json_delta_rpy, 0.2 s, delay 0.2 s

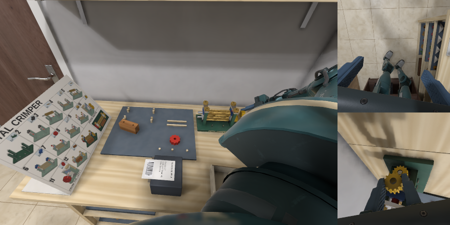R 266 -732 81, 66 15 -73, -63 65 -43, 30. L 360 329 299, 0 0 -100, 49 -87 0, 110. Base. Head -42 41. Camera 92 -57 594, 56 -50 -66, -67 -74 0

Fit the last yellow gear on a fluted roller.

{"right": {"position": {"x": 3.0, "y": 3.4, "z": 0.0}, "grip": 0.00}}
